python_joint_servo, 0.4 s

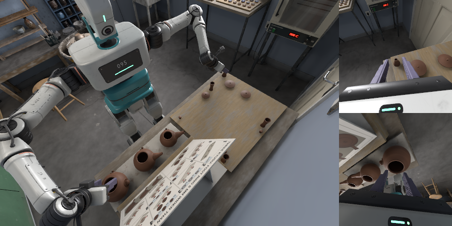R joints 110 41 -123 60 -49 99 46, 485 -328 172, -35 23 -91, -55 -84 0, 54. L joints 84 98 -107 127 -142 95 122, 287 605 88, 4 71 -71, 100 -5 0, 49. Torso joints 369. Base. Camera 758 -133 836, -48 27 -84, 60 80 -9
right.servo_j([1.921, 0.723, -2.155, 1.052, -0.862, 1.721, 0.797])
right.gripper.move(0.054)
left.servo_j([1.470, 1.715, -1.864, 2.217, -2.484, 1.662, 2.135])
left.gripper.move(0.049)
torso.move(0.369)
base.move(0.000, 0.000, 0.000)

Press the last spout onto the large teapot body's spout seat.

left.servo_j([1.435, 1.695, -1.894, 2.169, -2.510, 1.603, 2.164])
